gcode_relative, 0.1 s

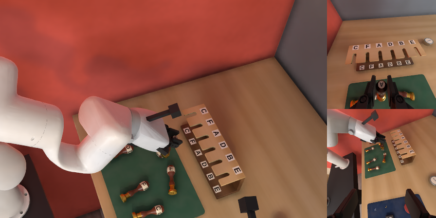R 459 -104 251, 3 72 -70, 92 -29 -26, 89. L 522 207 132, 71 -17 -68, -23 -97 -1, 23. Camera 209 -269 1032, 30 51 -81, 88 -48 3

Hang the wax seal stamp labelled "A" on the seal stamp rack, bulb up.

T1 G91 G1 X0.1 Y-0.1 Z0.0
T2 G91 G1 X12.9 Y-2.5 Z-0.7 A-0.2 B-1.5 C1.9 S20.8
